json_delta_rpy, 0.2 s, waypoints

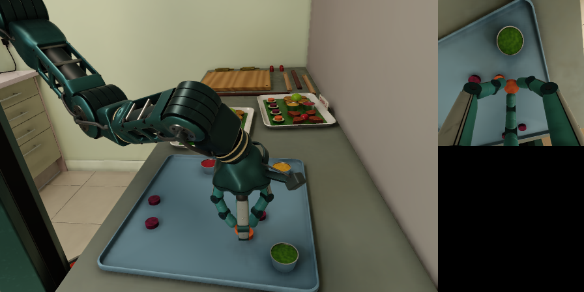R 432 -465 61, 1 0 -100, -99 -16 -1, 24, tips 0 -19 153, 18 10 152, -18 11 152. Base. Camera 287 -838 427, 25 85 -46, 95 -32 -6

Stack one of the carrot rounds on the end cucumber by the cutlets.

{"arm": {"position": {"x": 2.7, "y": 53.9, "z": 3.9}, "rotation": {"roll": 0.2, "pitch": 0.5, "yaw": 2.0}, "grip": 0.06, "thumb": {"thumb_x": 0.0, "thumb_y": 5.6, "thumb_z": -2.0}, "index": {"index_x": -6.3, "index_y": -3.6, "index_z": -3.0}, "middle": {"middle_x": 6.4, "middle_y": -3.6, "middle_z": -3.0}}}
